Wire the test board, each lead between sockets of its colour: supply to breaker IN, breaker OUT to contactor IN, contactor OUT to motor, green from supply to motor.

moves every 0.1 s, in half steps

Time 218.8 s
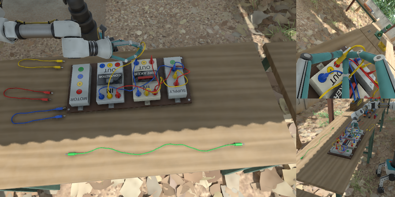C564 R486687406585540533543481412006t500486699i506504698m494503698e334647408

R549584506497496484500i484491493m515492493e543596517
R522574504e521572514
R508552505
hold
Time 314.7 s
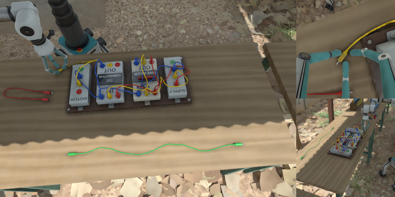C564 R380717402500600500570500429025t500481700i516510700m484510700e288638413

R498532498
R498528502
R498520504
hold
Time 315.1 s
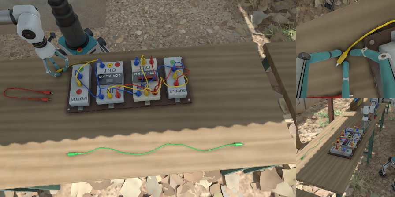C564 R379720402500600500570499429025t500481699i516510699m484510699e288639413

Rt500505500i496497500m504497500
hold
hold
Rt500505500i496497500m504498500
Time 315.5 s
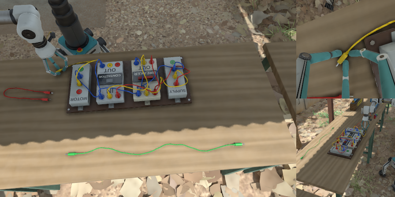C564 R379720402500600500570500429019t500483700i513508699m487508699e288639413

Rt500505500i496498500m504498500
Ri496498500m504498500
Rt500505500i496498500m504498500
Ri496497500m504497500
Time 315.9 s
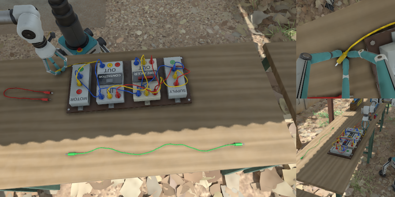C564 R379720402500600500570500429012t500483700i509506699m491506699e289639413

Rt500502500i496497500
Rt500501500i496497500m499500500
Rt500503499i498499499m501499499
Rt500509498i492495497m508495497
